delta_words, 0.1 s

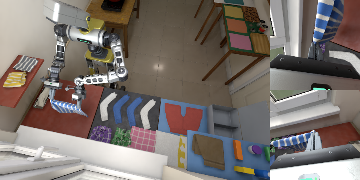R -603 913 373, -16 50 -85, -98 0 18, 2. L -397 936 314, -18 75 -64, 20 66 72, 3. Base. Camera 1980, 2 90 44, 100 -2 0

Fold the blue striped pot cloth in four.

R right 0 open 2 L right 0 tipaway 0 close 3 B500500500
